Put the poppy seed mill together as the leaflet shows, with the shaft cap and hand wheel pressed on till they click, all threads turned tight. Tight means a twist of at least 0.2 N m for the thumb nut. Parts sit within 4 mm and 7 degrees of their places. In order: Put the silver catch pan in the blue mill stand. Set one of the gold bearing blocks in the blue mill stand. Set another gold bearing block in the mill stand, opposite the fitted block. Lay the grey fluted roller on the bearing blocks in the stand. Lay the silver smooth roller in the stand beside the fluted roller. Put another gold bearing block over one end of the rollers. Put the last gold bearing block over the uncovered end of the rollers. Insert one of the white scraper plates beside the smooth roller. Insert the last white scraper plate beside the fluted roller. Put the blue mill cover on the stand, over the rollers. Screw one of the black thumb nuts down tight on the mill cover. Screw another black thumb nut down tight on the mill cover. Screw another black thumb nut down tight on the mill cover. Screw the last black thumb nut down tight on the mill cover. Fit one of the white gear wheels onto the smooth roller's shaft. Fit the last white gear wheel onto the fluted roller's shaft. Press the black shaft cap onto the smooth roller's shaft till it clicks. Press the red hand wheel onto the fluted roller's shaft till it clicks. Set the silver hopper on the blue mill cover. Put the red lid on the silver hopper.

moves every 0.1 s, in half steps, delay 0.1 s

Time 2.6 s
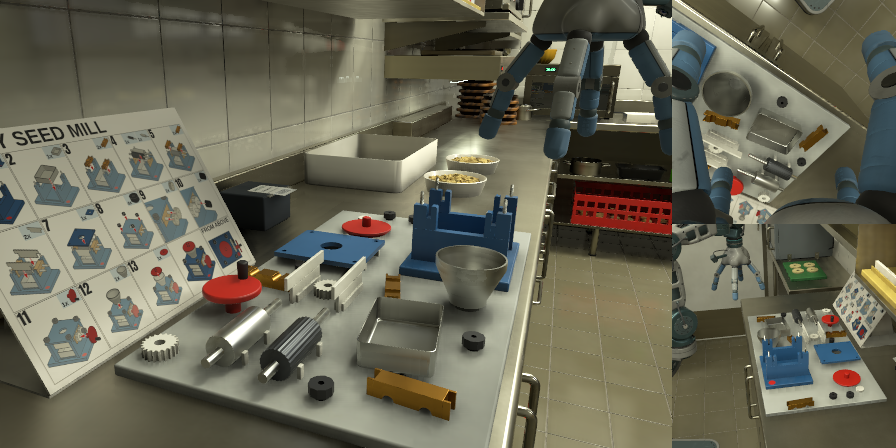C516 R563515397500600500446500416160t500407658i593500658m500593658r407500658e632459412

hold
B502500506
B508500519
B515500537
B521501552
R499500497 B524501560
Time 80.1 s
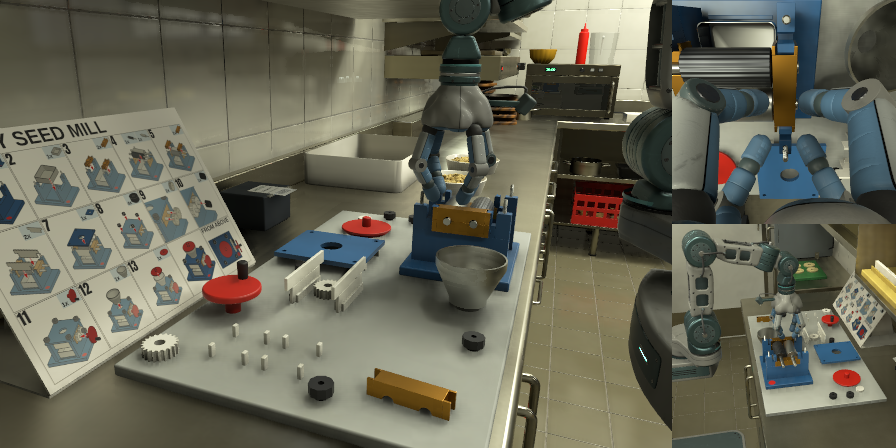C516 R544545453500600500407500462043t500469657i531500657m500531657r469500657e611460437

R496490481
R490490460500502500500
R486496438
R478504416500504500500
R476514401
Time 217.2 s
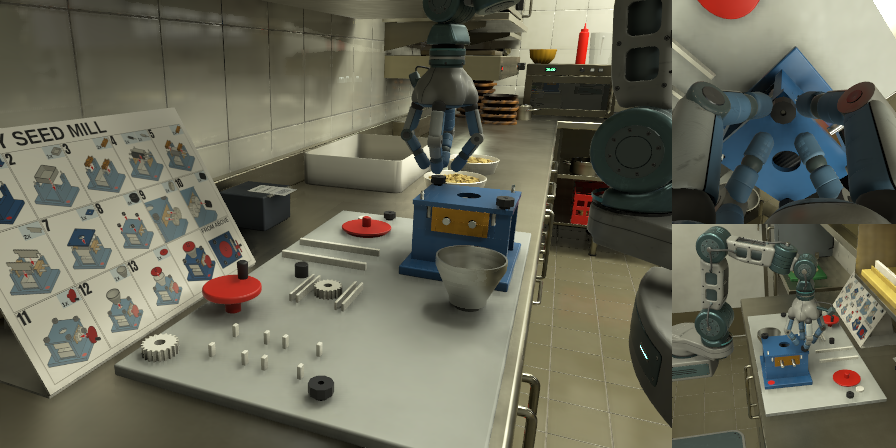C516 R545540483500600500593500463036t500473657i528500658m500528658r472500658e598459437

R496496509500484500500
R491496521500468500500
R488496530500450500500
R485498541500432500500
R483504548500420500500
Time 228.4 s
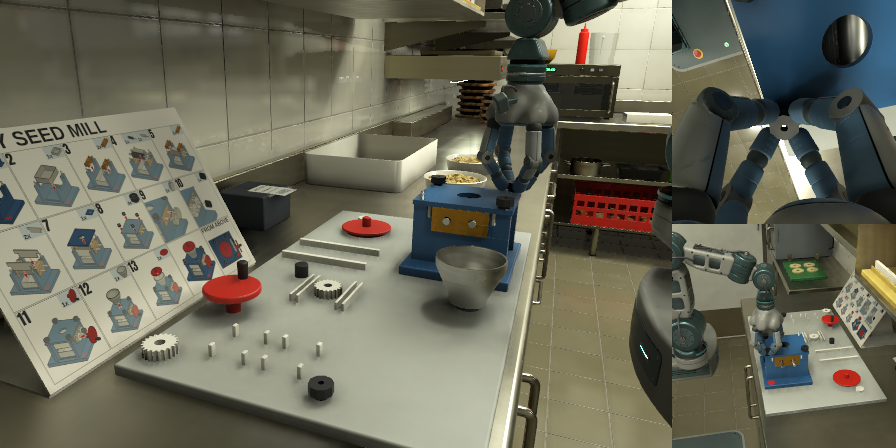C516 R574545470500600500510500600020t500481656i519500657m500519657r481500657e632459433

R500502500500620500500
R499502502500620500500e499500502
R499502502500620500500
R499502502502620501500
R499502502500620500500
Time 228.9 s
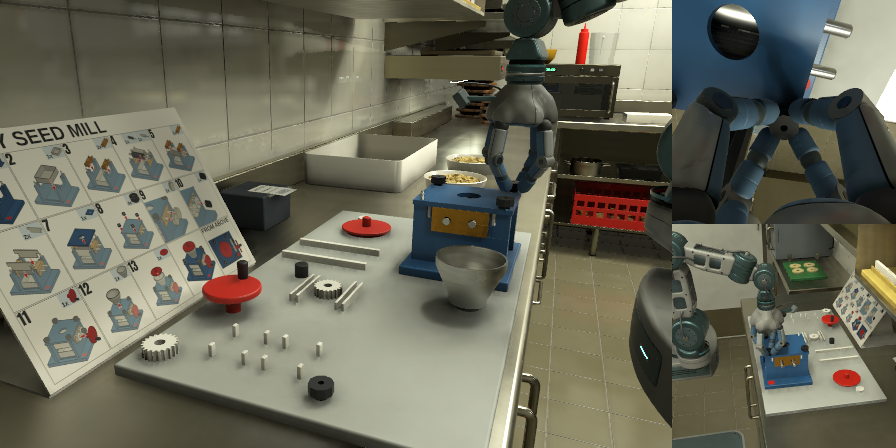C516 R574545470500600500593500536020t500481656i519500657m500519657r481500657e631459432

R499502502500612500500
R499502502500570500500
R499502502502526501500
hold
hold
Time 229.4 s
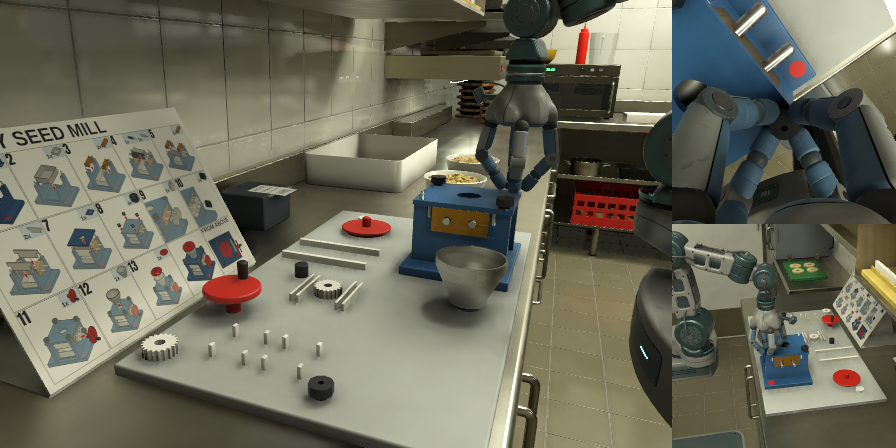C516 R574545470500600500596500472020t500481656i519500657m500519657r481500657e630459430

Rt500510495i480501489m500480489r521501489
Rt500504499i493500497m500493497r507500497
Rt500499500i501500500m500501500r499500500
Rt500497500i503500500m500503500r497500500
Rt500496500i504500500m500504500r496500500
R500502500
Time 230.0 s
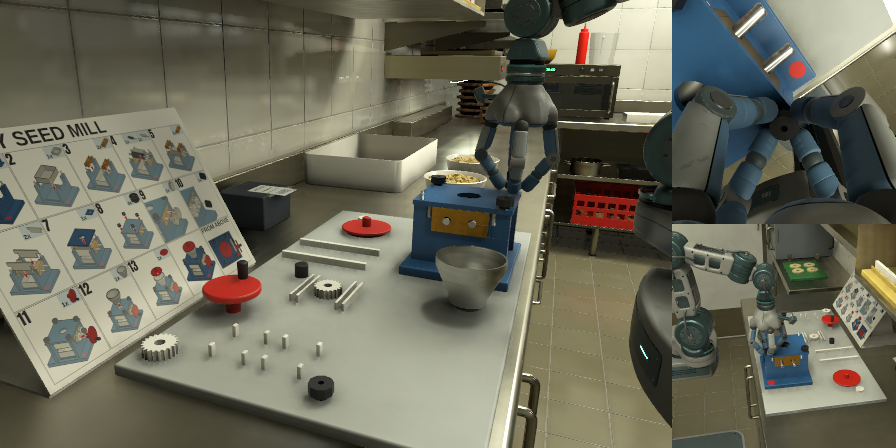C516 R574545470500600500596500472025t500479656i522500657m500522657r478500658e630459430

Rt500499500
Rt500499500i502500500r498500500
R500500500500492500500t500499500m500501500
R500500500500454500500t500498501m500501500
R500500500500412500500i501500500r499500500
R500500500500392500500m500501500
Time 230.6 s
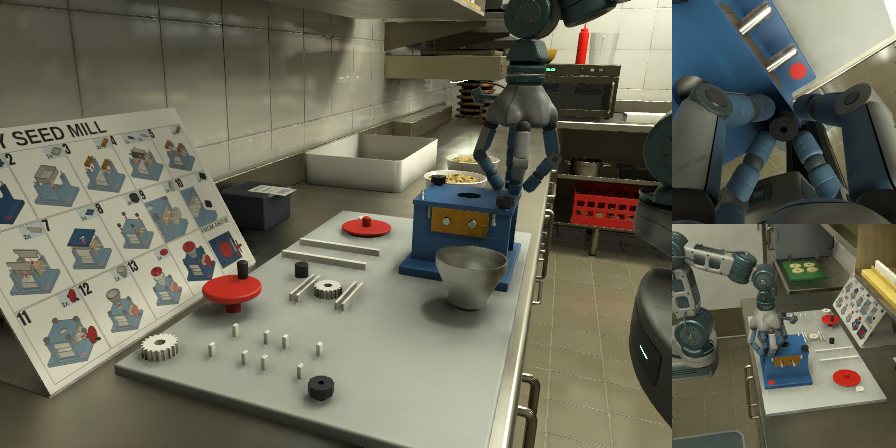C516 R574546470500600500600500495031t500475657i525500657m500525657r475500658e631459431

R500500500500388500500
R498500499500386500500
R500500500500386500500e505496510
R500500500500388500500
R503500499500388500500
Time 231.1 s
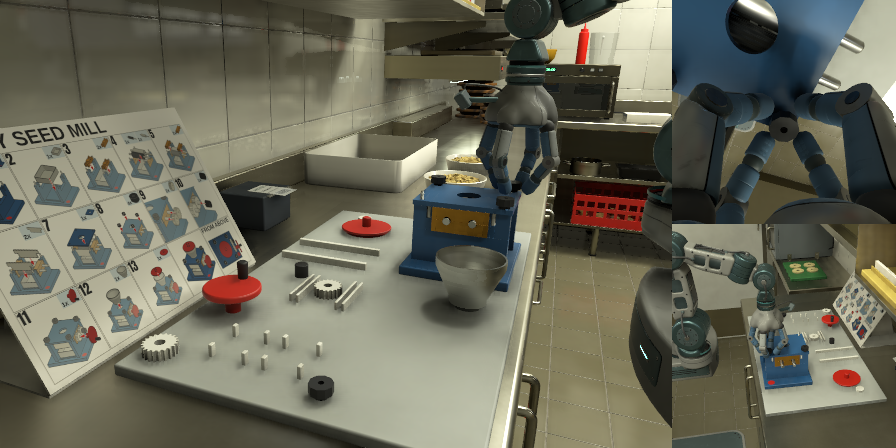C516 R574546470500600500555500583032t500474658i526500657m500526657r474500658e632458433

R501500498500388500500
R500500500500388500500
R500500500500388500500
R500500500501386498500
R500498500501386498500
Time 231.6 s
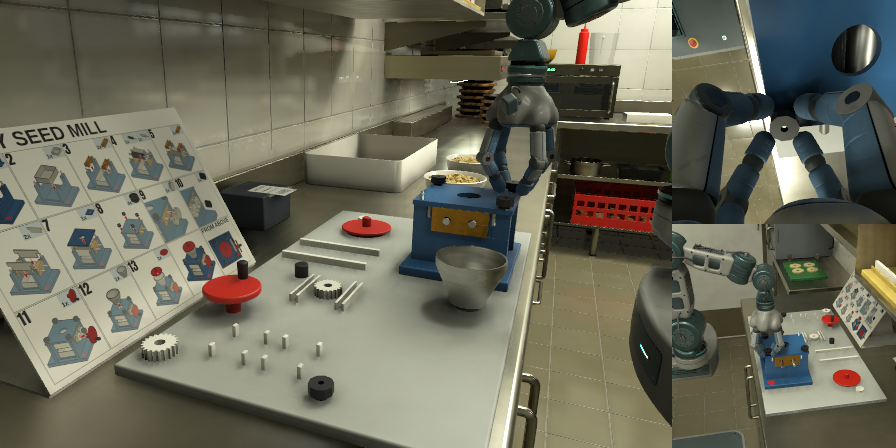C516 R574546470499600500456500590032t500474658i526500657m500526657r474500658e632458433

R500500500500388500500
R500500500500388500500
R500500500500388500500
R500500500501388498500
R500500500501388498500
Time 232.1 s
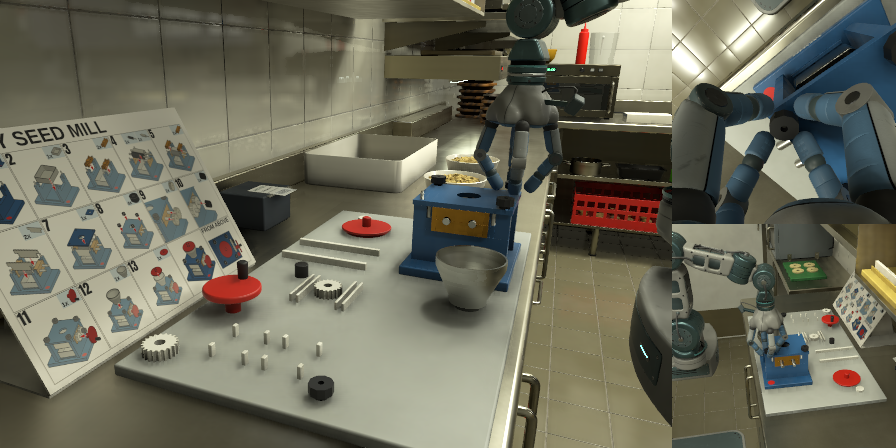C516 R574546470500600500400500507032t500474658i526500657m500526657r474500658e632458434

R500500500500386500500
R500500500500386500500
R500500500500388500500
R500500500500388500500
R500500500500388500500
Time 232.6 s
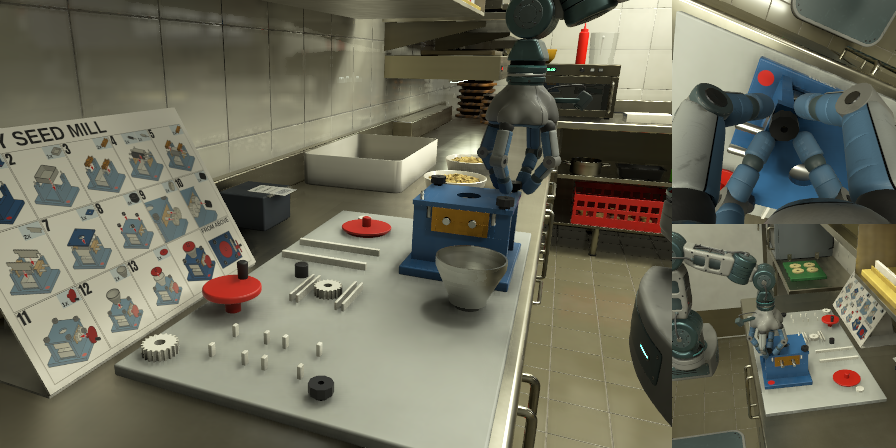C516 R574546470500600500443500418032t500474658i526500657m500526657r474500658e632458434

R500500500500388500500
R500500500502388501500
R500500500502394501500
R500500500500432500500
hold
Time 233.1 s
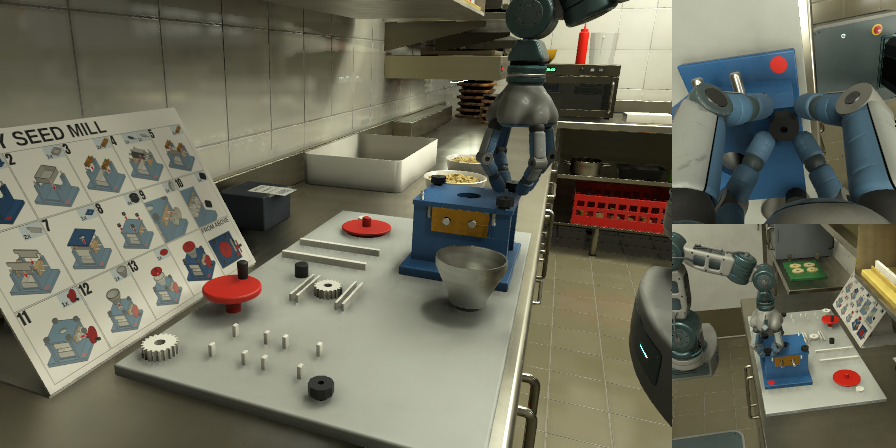C516 R574546470500600500537500407032t500474658i526500657m500526657r474500658e632458434

hold
hold
Rt500505500i495500500m500495500r505500500
hold
Rt500505500i495500500r505500500
Rt500505500i495500500m500495500r506500500
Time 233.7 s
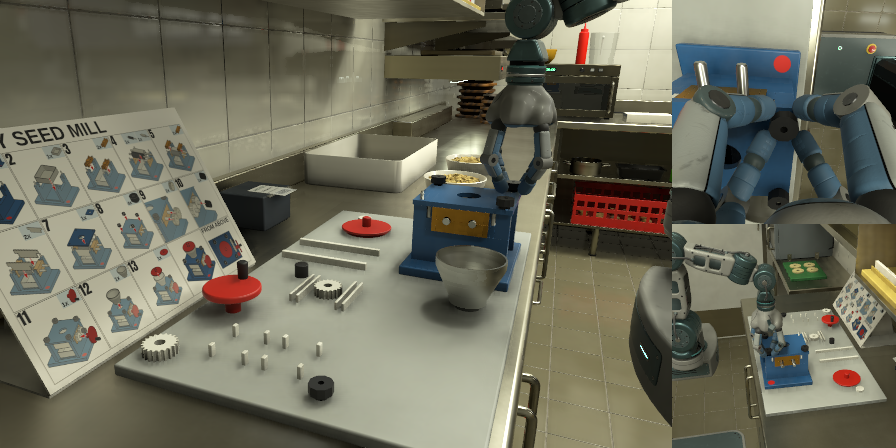C516 R574546470500600500541500409026t500478658i523500657m500523657r477500658e632458434

Rt500501500i495500500m500495500r501500500
Rt500504498i495500498m500495498r506500497
Rt500510494i485500492m500485492r516500491
R500500500t500516491i477500486m500477486r525500486
R500498500500506500500t500512494i482500490m500481490r520500490
R500498500500546500500m500482490r519500490
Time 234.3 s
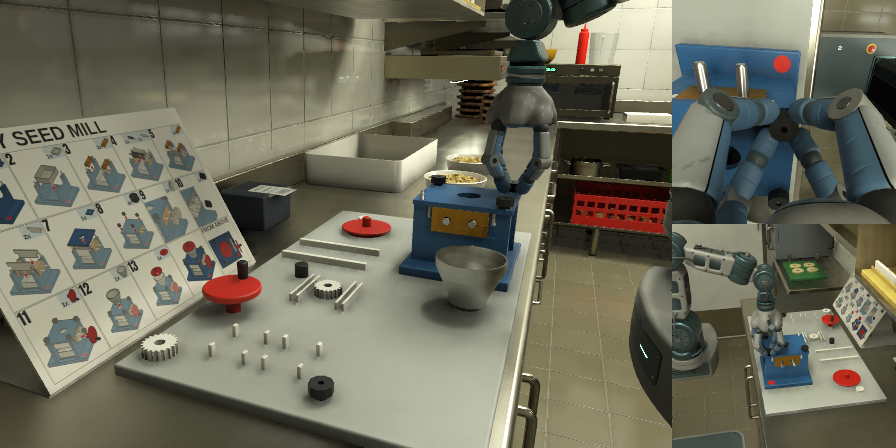C516 R574546470500600499540500408019t500481657i519500657m500519657r480500657e632458434

R500498500500588500500
R500498500500608500500t500512494i481500490m500481490r520500490e505502503
R500498500501612498500t500514493i479500488m500478488r522500488
R500498500500614500500t500516492i476500486m500476486r525500486
R500498500500614500500i475500485m500475485r526500485
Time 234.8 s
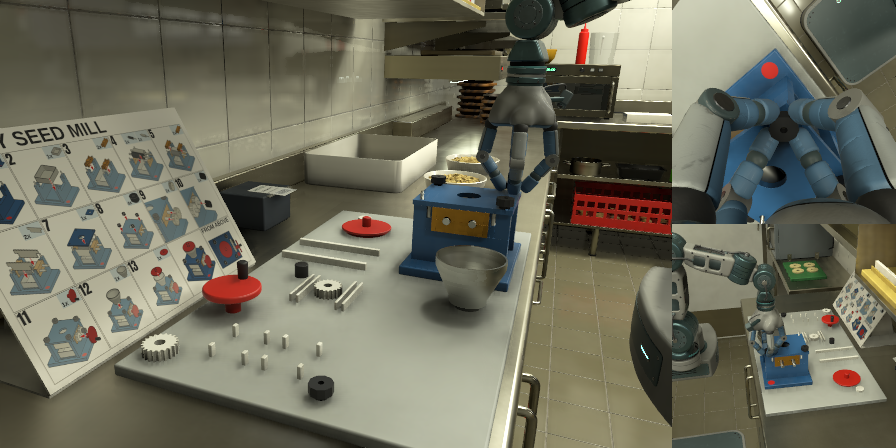C516 R574546470500600500450500414019t500481657i519500657m500519657r481500657e633459435

R500498500500614500500t500516491
R500498500500612500500
R500498500500612500500
R500498500500614500500
R499498502500614500500
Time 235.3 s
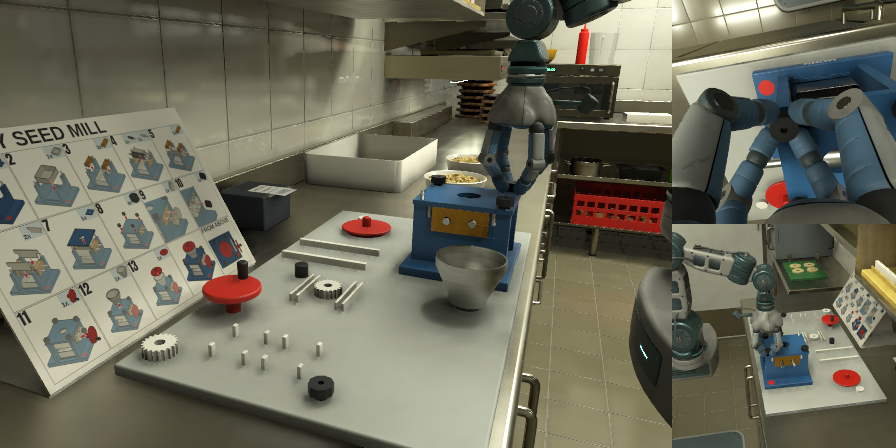C516 R574546470500600500401500489019t500481656i519500657m500519657r481500657e633458434

R499498502500612500500
R500498500500612500500e501500503
R500498500500614500500
R502496501500614500500
R502498501499612502500
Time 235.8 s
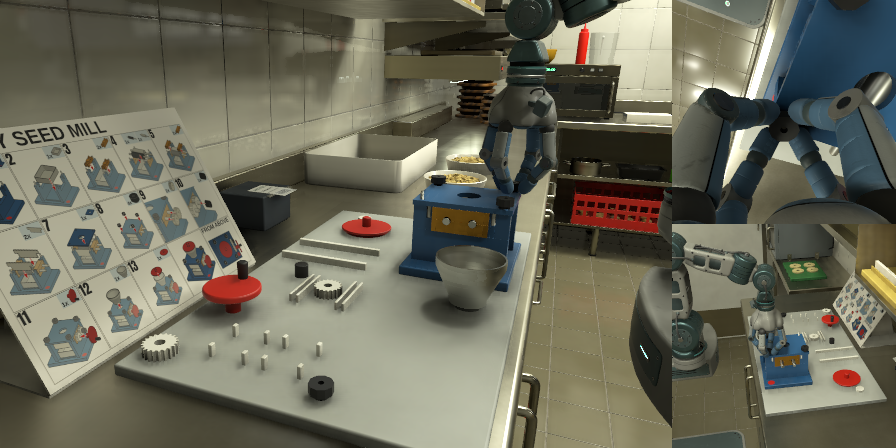C516 R574546470500600500450500586019t500481656i519500657m500519657r481500657e632459434

R502498501499612502500
R502496501500614500500
R500496500498614499500
R502496501500612500500e500500500
R502496501500612500500
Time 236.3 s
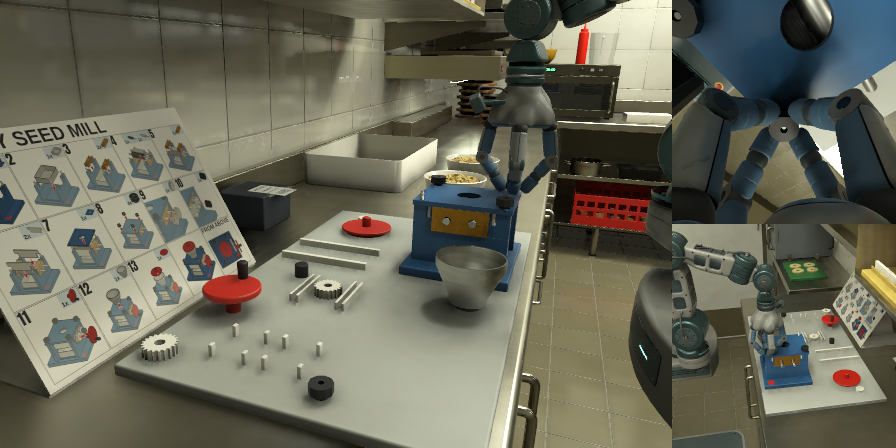C516 R574546470500600500549500587019t500481656i519500657m500519657r481500657e631459433

R502498501500614500500
R500498500500614500500
R500496500500612500500
R500496500500612500500e501500496
R500496500500606500500
